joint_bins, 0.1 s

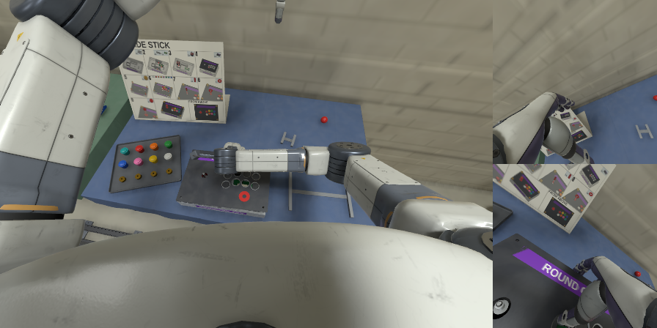R joints 49 12 -90 96 13 -88 98, 471 46 86, -1 4 -100, 98 -18 -1, 82, tips 15 -1 125, 23 96 126, 6 96 125, -10 43 56, -22 42 51. L joints 102 -2 -70 66 58 -97 62, 620 -93 542, 0 0 -100, -100 0 0, 96, tips 15 12 123, 21 -106 124, 4 -106 125, -13 -107 122, -28 -104 102. Torso joints 776. Base. Head -3 62. Camera 115 -3 728, 47 -2 -88, -5 -100 0

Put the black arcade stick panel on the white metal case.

129 128 126 128 128 129 131 178 128 128 128 128 128 128 128 128 128 128 128 128 128 128 128 128 128 128 128 128 128 128 255 128 128 128 128 128 128 128 128 128 128 128 128 128 128 128 128 128 128 128 128 128
